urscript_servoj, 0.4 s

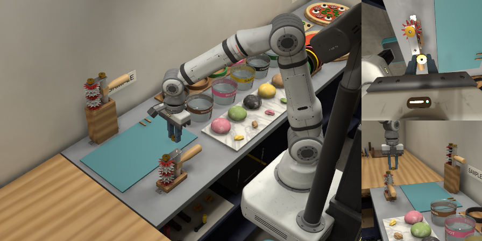R joints -35 12 115 0 53 -51, 420 251 184, 0 0 -100, 100 -8 0, 23. Torso joints 524. Base. Camera -379 1094 1190, 53 -58 -63, -74 -68 0
servoj([-0.6045, 0.2098, 2.0013, 0.0079, 0.9318, -0.8864])
rq_move(201)
set_torso([0.524])
set_base([0.000, 0.000, 0.0000])

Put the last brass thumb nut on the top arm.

servoj([-0.6475, 0.1775, 2.0144, 0.0025, 0.9575, -0.9435])
rq_move(219)
